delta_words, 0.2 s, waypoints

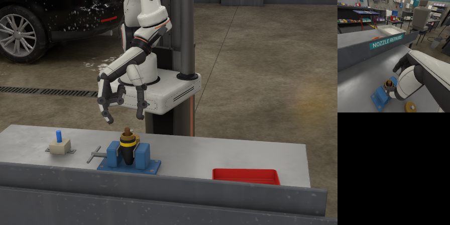R -133 511 1237, 14 90 -42, -95 0 -31, 40, tips 21 24 177, 22 109 178, 9 62 105, -14 57 94, -30 55 84. Base. Camera 1521, -1 38 93, 100 2 0

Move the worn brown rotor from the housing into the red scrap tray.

R right 1 down 16 near 3 close 13t500511500i500491500m500500500r500500500l500500500 B500500500
